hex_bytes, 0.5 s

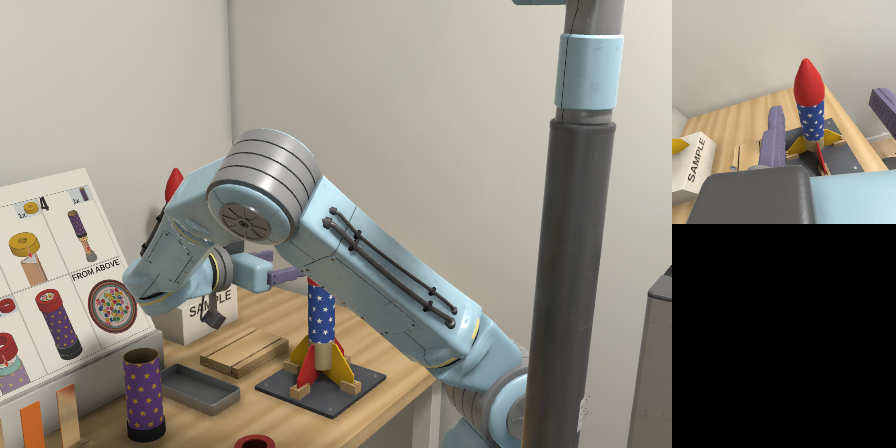R -103 417 1130, 70 9 70, 71 0 -71, 72. Camera 660, 0 30 95, 100 -1 0

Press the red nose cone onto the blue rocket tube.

done
